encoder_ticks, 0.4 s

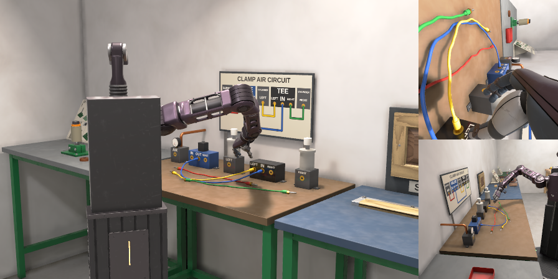R joints 56 126 -91 105 -7 21 41, 270 -567 124, 42 -49 -76, 76 65 0, 50, tips 13 8 106, 20 73 108, 5 69 107, -9 31 68, -17 31 57. Torso joints 688. Base. Camera -1761 173 549, 95 -27 -16, -27 -96 0
2681,3479,1009,3244,1973,2281,2513,50,13,8,106,20,73,108,5,69,107,-9,31,68,-17,31,57,688,0,0,2048

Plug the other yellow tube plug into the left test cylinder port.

2681,3479,1009,3244,1973,2281,2513,81,13,-10,104,18,89,105,3,89,105,-11,87,103,-24,84,88,688,0,0,2048
